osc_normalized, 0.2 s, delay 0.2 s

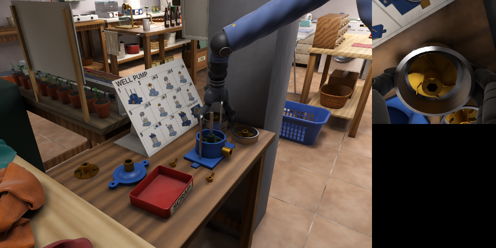R 300 -948 26, 0 0 -100, -99 -16 0, 98, tips 0 -63 177, 15 58 178, -15 57 178. Base. Camera 682 -1 554, -23 -86 -46, -97 26 -1

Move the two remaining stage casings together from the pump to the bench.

[0.001, -0.003, 0.055, 0.000, 0.000, 0.000, -0.41, 0.000, -0.025, 0.002, 0.000, 0.023, 0.003, 0.000, 0.023, 0.003, 0.000, 0.000, 0.000]
